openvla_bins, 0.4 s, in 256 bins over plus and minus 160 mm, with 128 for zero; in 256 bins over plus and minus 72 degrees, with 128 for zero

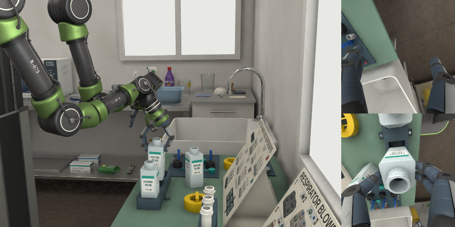R -53 128 1394, -3 96 27, -99 -7 13, 53, tips 0 -35 145, 12 35 146, -12 35 146. L -138 64 1798, 2 98 21, -82 -10 56, 126, tips 0 75 145, 12 -74 147, -12 -74 147. Base. Camera 592, -2 -98 -20

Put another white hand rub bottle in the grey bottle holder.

125 138 121 128 127 129 77 128 128 128 128 128 128 128 128 128 128 128 128 128 128 128 255 128 128 128 128 128 128 128 128 128 128 128 128
